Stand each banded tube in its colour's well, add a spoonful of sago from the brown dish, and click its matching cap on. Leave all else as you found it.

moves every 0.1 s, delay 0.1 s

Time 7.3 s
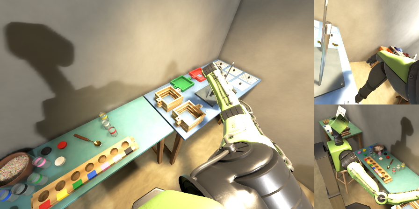C549 R598638390511599502598490483096t515488623i523606624m506606625r490540566e574598318 E470549

R478503503499506507500
R482502503499505505500
R487501502500503504500
R492500501500502502500
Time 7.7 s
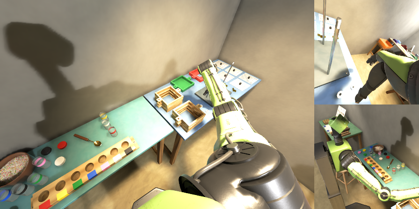C549 R589639391502600500597499475096t515488623i523606624m506606625r490540566e567598322 E470549

R496500500
hold
hold
R498500497499496499500t500501501i500497501m500498500
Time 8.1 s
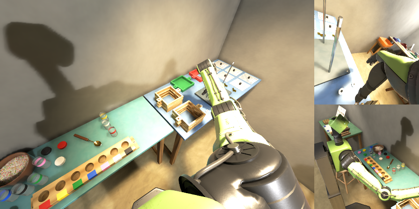C549 R588639391500600500596500474096t515488623i523606624m506606625r490540566e566598323 E470549

R496500494498492497500t500510501i500487501m500490500
R495500491497487495500t500512501i500485501m500488500
R495499489497482494500t500515501i501488500m500488500
R493500486498480492500t500506500i501497500m500490500
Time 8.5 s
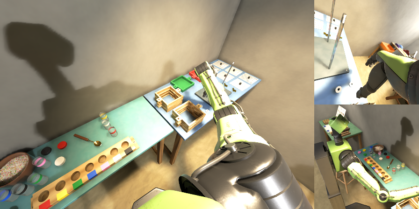C549 R586639388506600498599494488081t515498624i523592626m506596625r490540566e568601320 E470549

R492500484499480492500t500506500i500497500m500495500
R492500485499484493500t500502500i499500500m501500500
R493500488500489495500t500511500i499495500m500497500r500500499
R496500494500494498500t500501500i500499500m500498500r500500501
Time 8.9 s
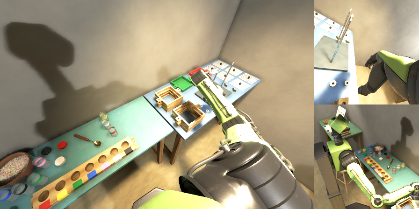C549 R584639382517599499598483514069t515505624i523589626m506590625r490540566e576606310 E470549

Rt500509500i500496500m500494500r500500499
Rt500496500i501501500m500499500r500500501
hold
R499500499500500500500m500502500
